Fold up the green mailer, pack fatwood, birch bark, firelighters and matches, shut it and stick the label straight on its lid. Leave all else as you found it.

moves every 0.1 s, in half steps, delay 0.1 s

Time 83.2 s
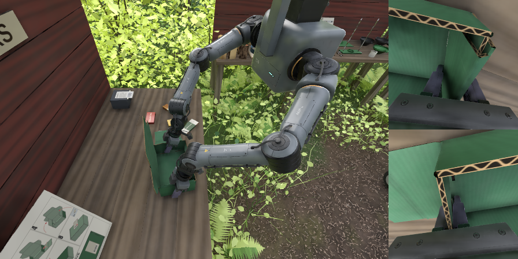C546 R468713414465593490524498403007e511615485 L482711353467594492524500403040e566610334

hold
R500500500500500500500
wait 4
R500500500500500500510
R500500500500500500509
hold
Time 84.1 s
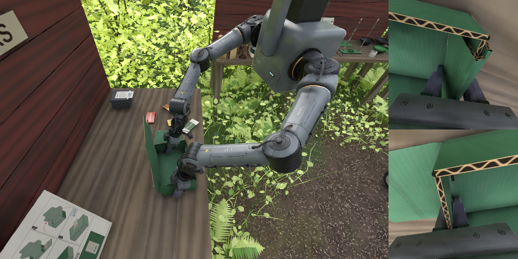C546 R468713414465593490525499403007e511615485 L482711354467594492524500403040e566610334

hold
hold
hold
R502502498500502502500
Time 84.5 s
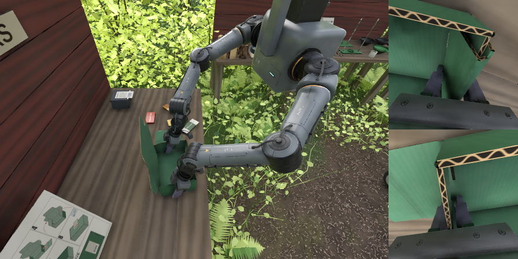C546 R467713414465593490524499403016e511615485 L482711354467594492524500403040e566610334

R506504499502502502500
R512502498502500502500
R516498501
R516498503
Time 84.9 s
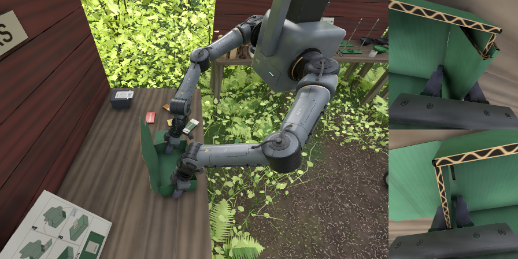C546 R469713414464593491524500403016e511615485 L482711353467594492524500403040e566610334

R514500502
R506504499
R496508497
R494512499
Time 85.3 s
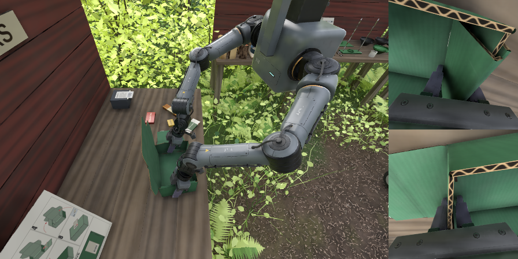C546 R471713414464593491524500403016e511615486 L482711354467594492524500403040e566610334

R500516500
R504518503 L502500500500500500490
L502498498
L502496498500502500480
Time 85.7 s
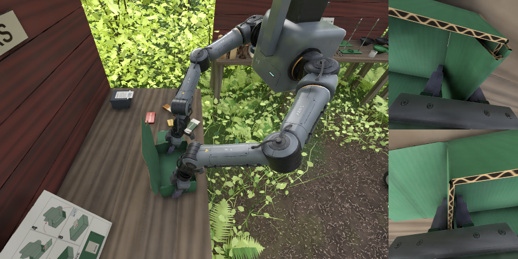C546 R470713414464593491524499403016e511616485 L482711354467594492524500403040e566610334

hold
L504498501
L504498501498500500469
hold
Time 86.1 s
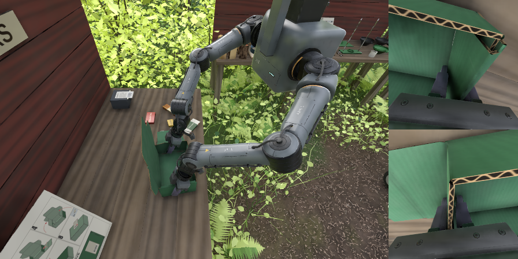C546 R470713414465593491524499403016e511616486 L482710353467594492523500403016e566609333

hold
hold
hold
hold
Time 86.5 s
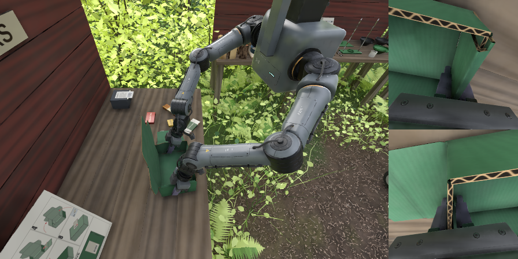C546 R470713414465593491524499403016e511616486 L482710352467594492522500402013e566609333

hold
hold
R504516503499502504500
R501516504499504506500
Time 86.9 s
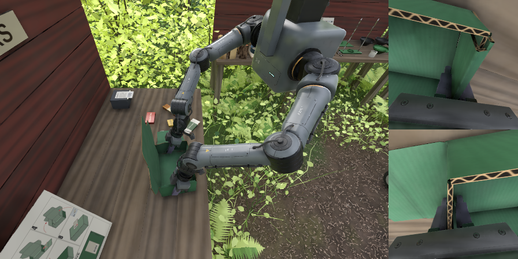C546 R470713414464593491524499403016e511616486 L482710352467594492522500402013e566609333

R501516504499504508500
R499514504499504508500
R498504502502504502500
R493496495503502496500
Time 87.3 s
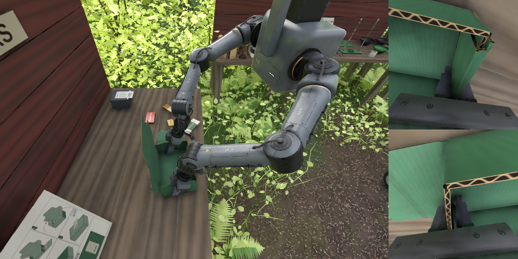C546 R469713414463592491521499402016e511616485 L482710352467594492522500402013e566609333

R485492490501500496500
R482490489
R487494490
hold
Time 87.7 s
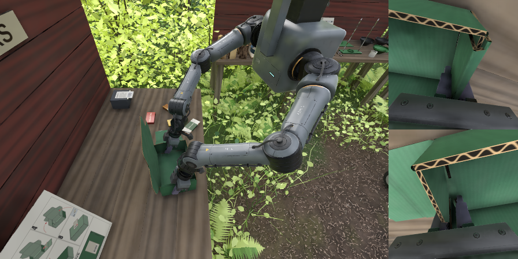C546 R467712412465593492521499402016e513615482 L482710353467594492523499403012e566609333

hold
R500500502500500500484
hold
hold
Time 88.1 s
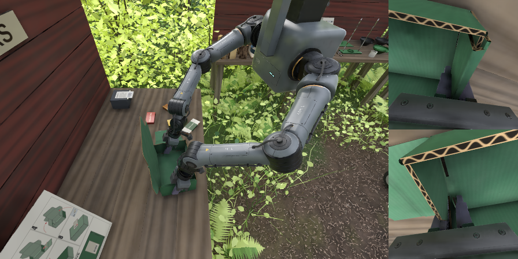C546 R467712412465593492521499402016e513615482 L482710354467594492523500403012e566609333

hold
hold
hold
hold
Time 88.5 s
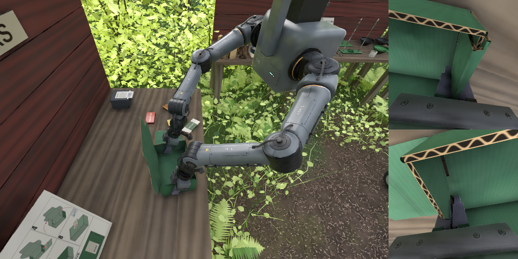C546 R467712412465593492521500402007e513615482 L482710354467594492523499403012e566609333

hold
R500502500
R502508500
R504514503
R507520505
R511528506 L502500500502500500500
R513534508
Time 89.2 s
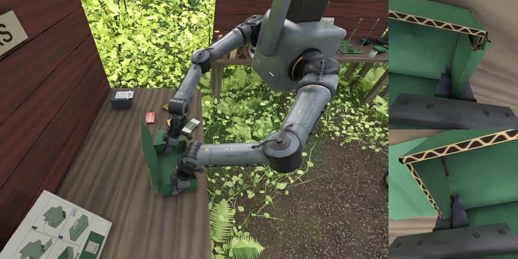C546 R467712412465593492521499402007e513616482 L482710353467594492523499403012e566609333

R517540509
R517538509 L502500500
hold
R515530508
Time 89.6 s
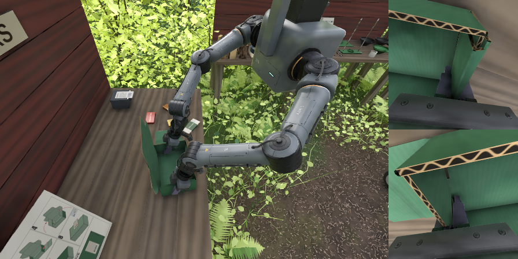C546 R467713412464593492521499402007e513617482 L482710353467594492523500403012e566609333

hold
R506502501
R506502501500500500500
hold
hold
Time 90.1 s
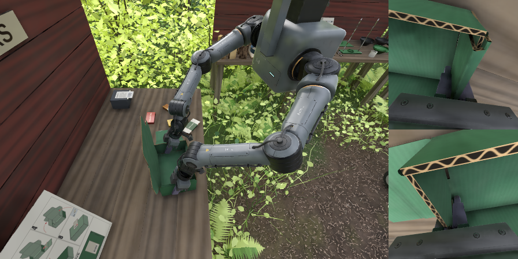C546 R468713413465593492521500402007e513617482 L482710354467594492523500403013e566609333

hold
R500502500500500500510
hold
hold
hold
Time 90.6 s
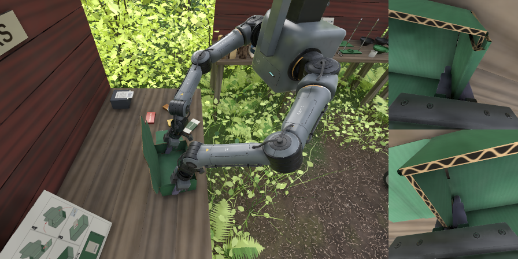C546 R468713412465593492521500402008e513617482 L482710353467594492522500403013e566609333

hold
hold
R502500502
R503496505501500494500
R503488507503498492500
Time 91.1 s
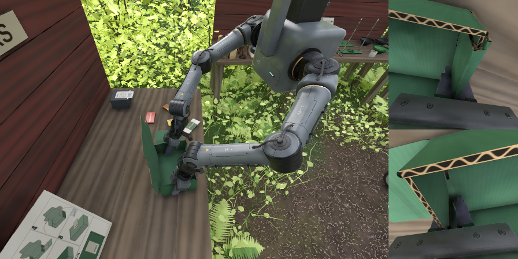C546 R468713413465594492521500402017e513616482 L482710353467594492523500403013e566609333

R498472502503498492500
R494462499501498492500
R494464499501498492500
R496472501501498494500 L500500500
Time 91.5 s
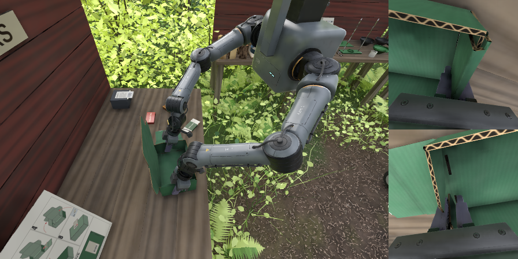C546 R467707413471596493523500403017e512612482 L482710353467594492523500403013e566609333

R498486500
hold
hold
R500500498500500500483
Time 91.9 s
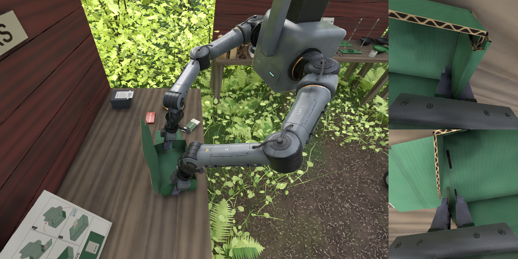C546 R467704413473596493523499403017e511611482 L482710353467594492523500403013e566609333

hold
R500500500
hold
hold
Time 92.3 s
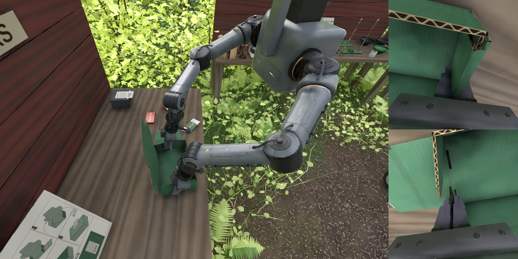C546 R467704413473596493523499403007e511611482 L482710353467594492523500403013e566609333

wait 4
R502502500
R506506501500500502500
R508510503499500504500
R510516504499500504500
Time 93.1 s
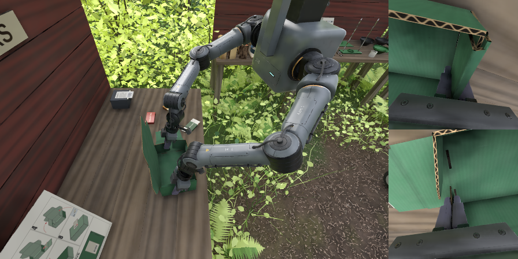C546 R467704413471596493523499403006e511612483 L482710353467594492522500403013e566609333

R514520504499500506500
R517524507499500506500
R521528507499498506500
R523532508501498508500
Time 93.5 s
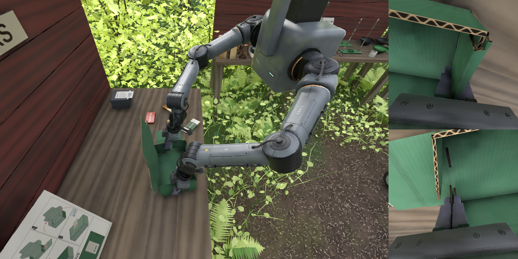C546 R467704413465593491523499403006e509613487 L481710353467594492522500402013e566609333

R525534508501500504500
hold
R525530508
hold
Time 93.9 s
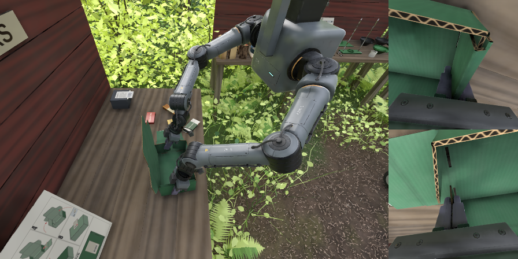C546 R467705413461591490523500403006e509614488 L481710353467594492521500402013e566609333

L506502501500496500505
hold
hold
hold
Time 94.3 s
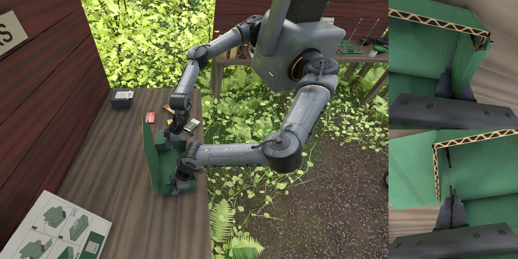C546 R468705413461591490523500403006e509614488 L481710353467594492522500402013e566609333

hold
hold
hold
hold
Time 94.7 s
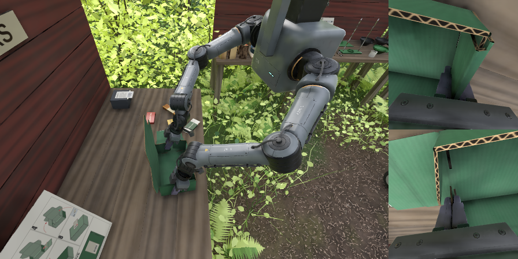C546 R468705413461592491523500403006e509614488 L481710353467594492522500402013e566609333

hold
hold
hold
hold
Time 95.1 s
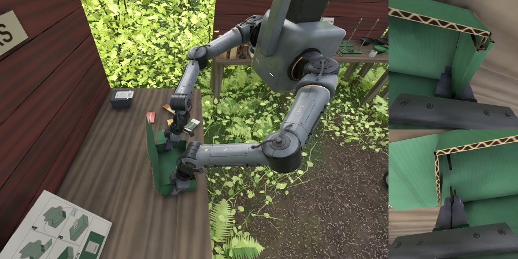C546 R468706413461592491523500403006e509614488 L481710353467594492522500402013e566609333

hold
L508502501
L510504502
L510504504
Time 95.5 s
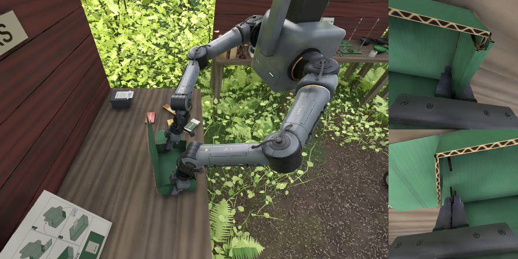C546 R469706414461592491523500403006e509614488 L482710353467594492522500403013e566609333

hold
hold
L510512504500500500500
L514524504
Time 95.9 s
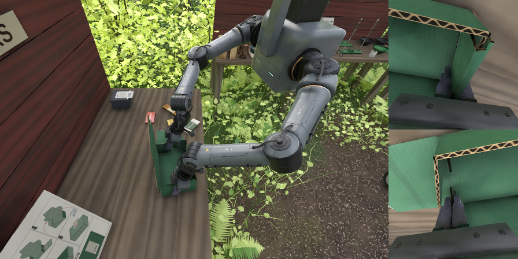C546 R469706413461592491523500403006e509614488 L482711353466594493522500403013e567610333

L517532505
L523540508500500498505
L525544508
L527550508500502498500
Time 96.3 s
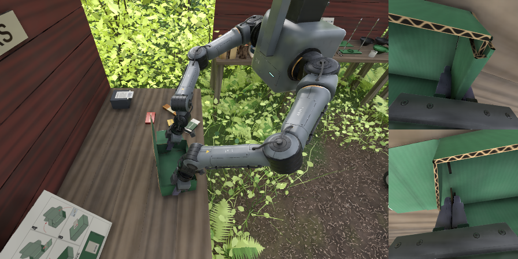C546 R470707413462592491523500403006e510614488 L482712353467594493522500402014e566611333

hold
hold
L525544508
hold
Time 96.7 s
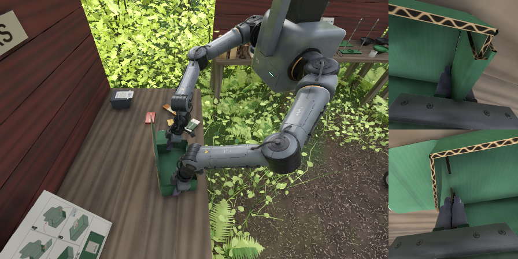C546 R470707413462592491523500403006e510614488 L483713354468595493522500402013e566611334

hold
hold
hold
hold
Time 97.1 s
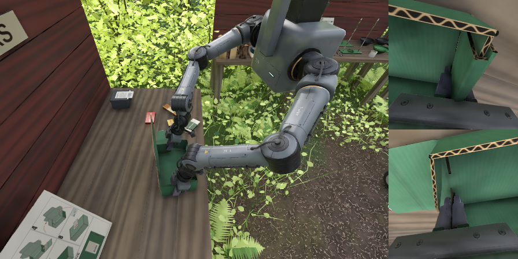C546 R470707413462592491523500403006e510614488 L483713354469595493522500402013e566611334

hold
hold
hold
hold
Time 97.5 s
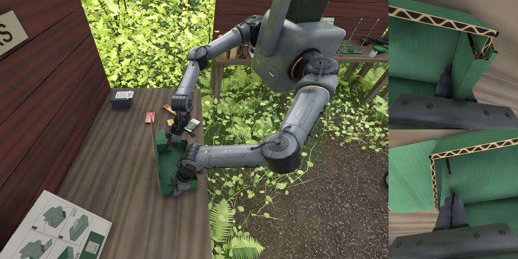C546 R470707413462592491523500403006e510614488 L483713354469595493522500402013e566611334

hold
hold
hold
hold
L509504506500500500500
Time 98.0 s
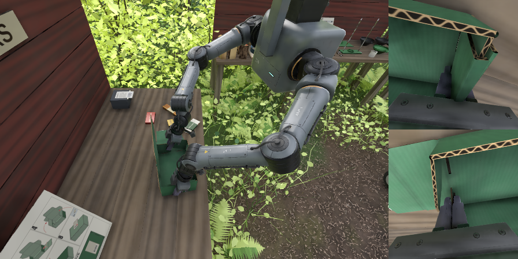C546 R470707413462592491523500403006e510614488 L483713354469595493522500402013e566611334

hold
hold
hold
L504502503500500500500
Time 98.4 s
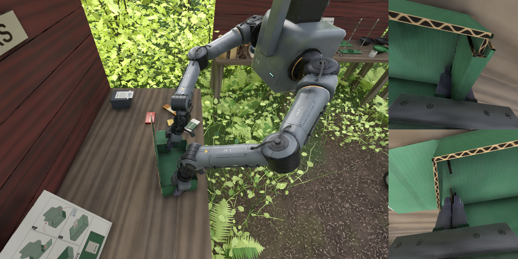C546 R470707414462592491523500403006e510614488 L484713354470595493522500403013e566611334

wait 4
L502502502500500500510
L502502502500500500507
hold
hold
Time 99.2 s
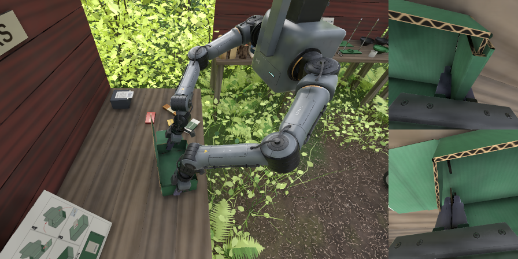C546 R470707414462592491523500403006e510614488 L484713354471595493522500403024e565611334

hold
hold
L504506503499502504500
L506512503498502510500
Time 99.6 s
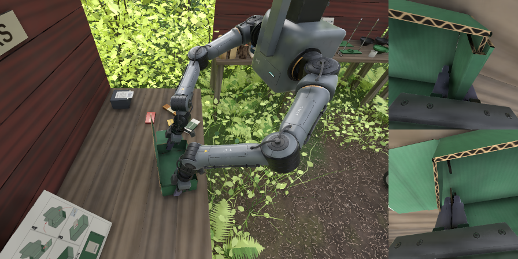C546 R470707414462592491523500403006e510614488 L483712354469595494522501402020e566611334

L508510503
L508496501498500502500
L504490501498500502480
L500492500
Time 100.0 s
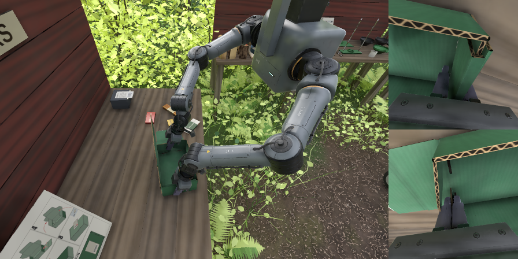C546 R470707414462592491523500403006e510614488 L483711354467594493521500402020e568610333

hold
L502502500500500500500
hold
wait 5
R502502502500500500500
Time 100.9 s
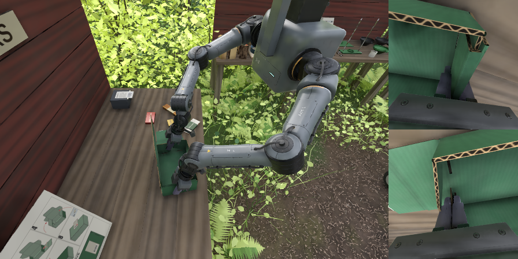C546 R470707414462592491523500403006e510614488 L483711354466594493522500402013e568610333

hold
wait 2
R500500500
hold
hold
